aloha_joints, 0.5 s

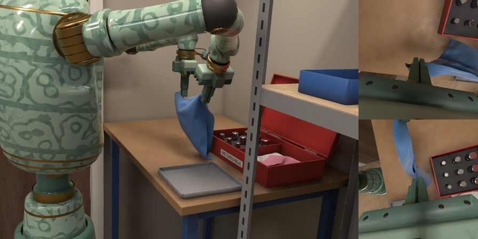R joints 115 38 -117 103 -76 58 -53, 468 -88 204, 0 46 -89, 100 -1 0, 3. L joints 86 23 -76 96 -142 126 21, 469 80 191, 0 1 -100, -9 -100 -1, 2. Torso joints 372. Base. Camera -117 -1176 449, 40 88 -25, 91 -40 5
[1.501, 0.401, -1.331, 1.669, -2.484, 2.204, 0.371, 0.02, 2.006, 0.657, -2.036, 1.806, -1.323, 1.011, -0.932, 0.02, 0.372, 0.000, 0.000, 0.000]

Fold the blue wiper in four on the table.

[1.426, 0.444, -1.362, 1.814, -2.498, 2.146, 0.503, 0.00, 1.998, 0.682, -2.118, 1.950, -1.397, 0.861, -0.782, 0.00, 0.370, 0.000, 0.000, 0.000]
